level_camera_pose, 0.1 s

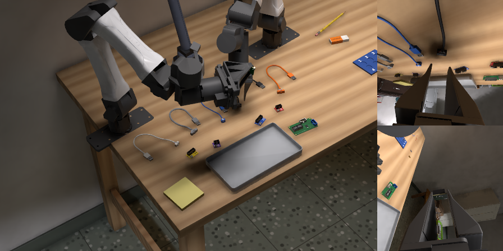R 94 1044 1231, 95 8 29, 12 -99 -11, 24. L 82 1251 1350, -2 84 -54, 100 -2 -7, 29. Camera 1292, -4 71 70, 100 5 0
R524761558595508529512401489024 L520813587498584446600498493029

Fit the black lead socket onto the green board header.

R524761558595508529512401489020 L520816589498584445600499496029
